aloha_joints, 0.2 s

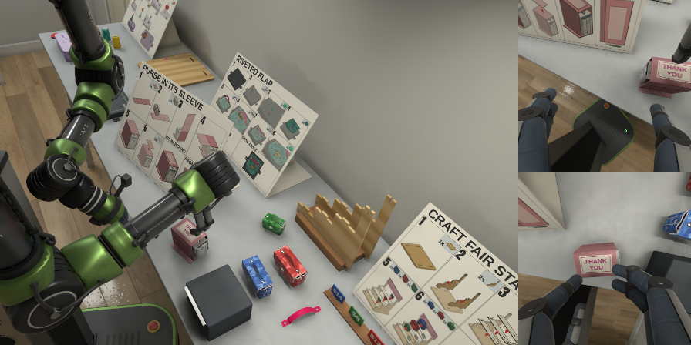R joints -35 -4 106 43 -101 95, 317 44 983, -2 3 -100, 64 -77 -4, 41, tips 0 -40 146, 12 19 146, -12 16 146. L joints -98 -29 119 -43 -92 -139, 168 86 971, 27 47 -84, 73 -67 -13, 126, tips 0 75 146, 12 -74 147, -12 -74 147. Torso joints 807. Base. Camera 325 -553 1725, 17 71 -69, 98 -15 9
[-1.706, -0.502, 2.083, -0.754, -1.600, -2.431, 1.00, 0.000, 0.075, 0.146, 0.012, -0.074, 0.147, -0.012, -0.074, 0.147, -0.619, -0.078, 1.850, 0.750, -1.769, 1.652, 0.32, 0.000, -0.040, 0.146, 0.012, 0.019, 0.146, -0.012, 0.016, 0.146, 0.807, 0.000, 0.000, 0.000]

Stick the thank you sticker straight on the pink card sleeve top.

[-1.707, -0.502, 2.083, -0.754, -1.601, -2.430, 1.00, 0.000, 0.075, 0.146, 0.012, -0.074, 0.147, -0.012, -0.074, 0.147, -0.613, -0.151, 2.013, 0.765, -1.838, 1.713, 0.67, 0.000, -0.054, 0.146, 0.012, 0.050, 0.147, -0.012, 0.052, 0.147, 0.807, 0.000, 0.000, 0.000]
